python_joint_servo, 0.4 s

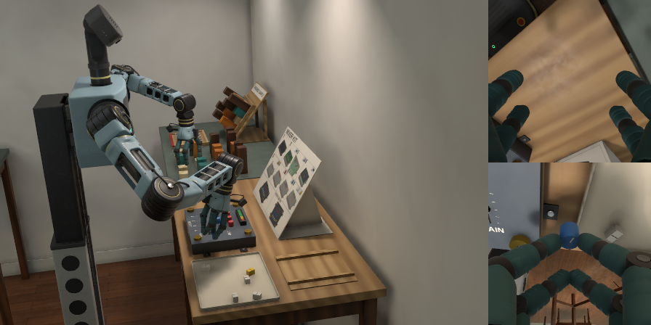R joints 34 47 -54 109 -113 108 -48, 337 -215 95, -34 -7 -94, 18 -98 0, 11, tips 18 -14 131, 19 14 131, -19 6 128, -19 -6 128. L joints 86 91 -106 132 77 -75 -84, 329 333 156, 0 0 -100, 60 80 0, 80, tips 19 48 131, 19 -48 131, -19 -47 131, -19 47 131. Torso joints 831. Base. Camera 181 -1826 902, 16 93 -34, 98 -18 -4
right.servo_j([0.592, 0.817, -0.947, 1.911, -1.972, 1.877, -0.837])
right.gripper.move(0.011)
right.move_thumb(0.018, -0.014, 0.131)
right.move_index(0.019, 0.014, 0.131)
right.move_middle(-0.019, 0.006, 0.128)
right.move_ring(-0.019, -0.006, 0.128)
left.servo_j([1.505, 1.586, -1.848, 2.301, 1.336, -1.313, -1.464])
left.gripper.move(0.080)
left.move_thumb(0.019, 0.048, 0.131)
left.move_index(0.019, -0.048, 0.131)
left.move_middle(-0.019, -0.047, 0.131)
left.move_ring(-0.019, 0.047, 0.131)
torso.move(0.831)
base.move(0.000, 0.000, 0.000)

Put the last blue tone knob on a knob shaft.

right.servo_j([0.938, 0.497, -1.335, 1.693, -1.907, 1.821, -0.886])
right.gripper.move(0.000)
right.move_thumb(0.018, -0.005, 0.126)
right.move_index(0.019, -0.001, 0.124)
right.move_middle(-0.019, -0.001, 0.124)
right.move_ring(-0.019, 0.001, 0.124)
left.servo_j([1.503, 1.588, -1.849, 2.302, 1.334, -1.310, -1.465])
left.move_middle(-0.019, -0.048, 0.131)
left.move_ring(-0.019, 0.048, 0.131)
torso.move(0.832)
